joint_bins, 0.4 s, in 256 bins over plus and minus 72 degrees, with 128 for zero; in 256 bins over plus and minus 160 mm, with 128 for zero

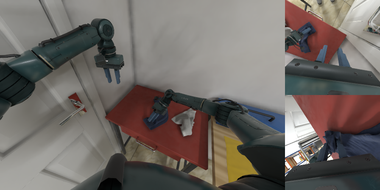R joints 56 38 -76 63 -64 74 -10, 473 -161 829, -26 65 -71, 26 -66 -70, 28. L joints 96 8 -77 63 89 -105 30, 538 28 1124, 0 0 -100, 43 90 0, 34. Torso joints 443. Base. Camera 110 -18 1379, 74 -17 -65, -22 -98 0

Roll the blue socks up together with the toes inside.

144 136 116 159 101 122 165 83 128 128 128 129 128 128 128 79 128 128 128 128
